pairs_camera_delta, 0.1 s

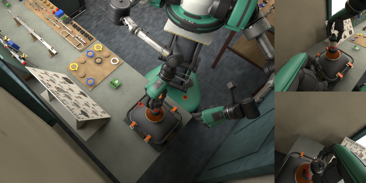R 89 49 946, 8 53 85, -79 54 -27, 48, tips 16 15 124, 24 77 125, 6 78 125, -9 41 64, -21 39 58. L 275 91 944, -20 0 98, 89 -41 19, 21, tips 15 -21 125, 15 -72 125, 6 -43 74, -10 -40 66, -21 -39 60. Base. Camera 1152, 0 -44 -90

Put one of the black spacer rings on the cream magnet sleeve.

R: position x=+0 y=+4 z=+10 rotation rx=-0.1 ry=+0.0 rz=+0.0 grip=-3 thumb thumb_x=+0 thumb_y=+2 thumb_z=+0 index index_x=+0 index_y=+0 index_z=+0 middle middle_x=+0 middle_y=-1 middle_z=+0 ring ring_x=+0 ring_y=+0 ring_z=+0 little little_x=+0 little_y=+0 little_z=+1 | L: position x=+0 y=+0 z=+0 grip=-1 thumb thumb_x=+0 thumb_y=+0 thumb_z=+0 index index_x=+0 index_y=+0 index_z=+0 middle middle_x=+0 middle_y=+0 middle_z=-1 ring ring_x=+0 ring_y=+0 ring_z=+0 little little_x=+0 little_y=+0 little_z=+0 | base forward=+0 left=+0 turn_left=+0.0
